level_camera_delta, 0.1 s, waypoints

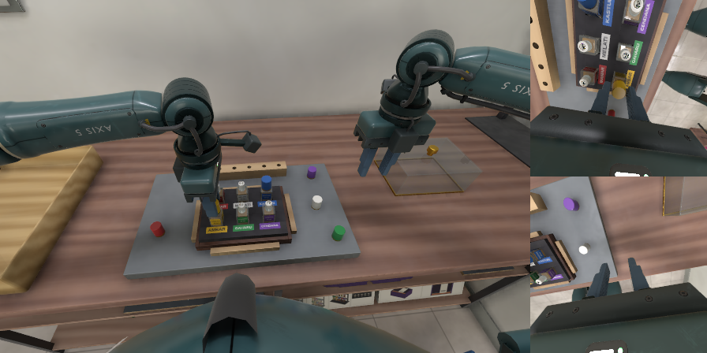R 219 321 340, 0 100 0, 100 0 10, 34. L -103 364 285, 0 100 0, 4 0 -100, 29. Base. Camera 479, 0 71 70, 100 0 0

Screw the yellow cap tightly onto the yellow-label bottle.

R500499500500500500500 L500500500500502500471 B500500500
